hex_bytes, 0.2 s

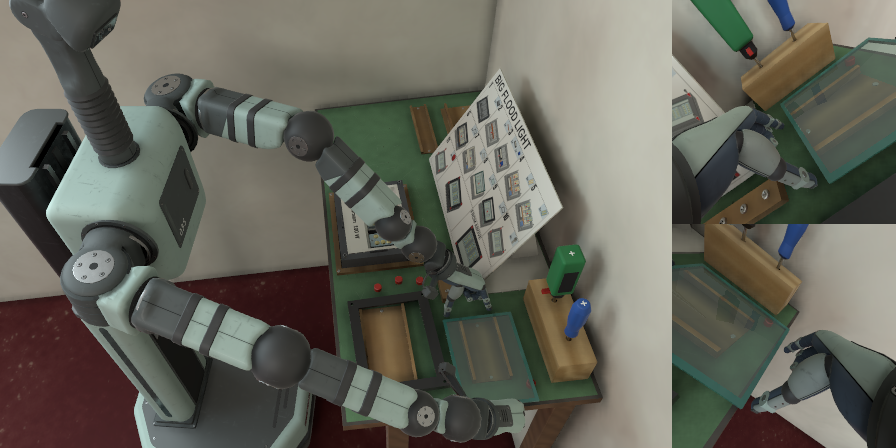R 210 1068 413, -2 96 28, 100 0 7, 53, tips 12 -5 104, 12 83 105, 5 37 63, -9 34 55. L 190 1069 635, 3 96 -28, -99 0 -12, 53, tips 13 5 104, 12 -83 106, 5 -37 63, -8 -34 56. Base. Camera 1869, -6 77 64, 100 8 0

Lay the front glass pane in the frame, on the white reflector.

83F7F18108008008006AF7FF82E8007FF7D180080080080080080080084880480B80080080066F8017C58017FF81C7FF800800800800800800800800800
